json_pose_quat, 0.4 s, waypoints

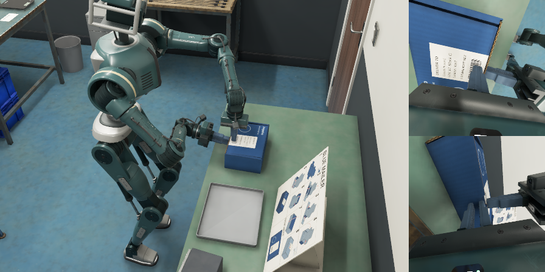R 449 -9 862, 98 -3 -17, 17 -1 98, 12. L 483 -20 892, 1 -1 -100, -100 3 -1, 0. Base. Camera 667 -1405 2080, -17 74 -65, 98 22 -1
{"right": {"position": [0.449, -0.009, 0.862], "rotation": [0.460, 0.553, 0.531, 0.449], "gripper": 0.012}, "left": {"position": [0.483, -0.020, 0.892], "rotation": [0.001, -0.698, 0.716, -0.006], "gripper": 0.000}, "base": [0.000, 0.000, 0.000]}

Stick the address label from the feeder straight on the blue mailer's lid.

{"right": {"position": [0.450, -0.009, 0.862], "rotation": [0.460, 0.553, 0.531, 0.448]}, "left": {"position": [0.474, -0.019, 0.888], "rotation": [-0.003, -0.698, 0.716, -0.001]}}
